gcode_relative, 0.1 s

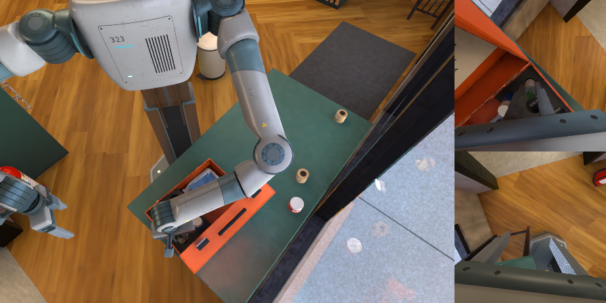R 422 -397 183, 0 0 -100, -97 -26 0, 100. L 539 -31 98, 0 0 -100, -1 -100 0, 26. Base. Camera 790 96 1103, -48 10 -87, 21 98 -1

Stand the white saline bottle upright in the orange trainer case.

T2 G91 G1 X0.0 Y0.0 Z0.0 A0.0 B0.0 C0.0 S17.9
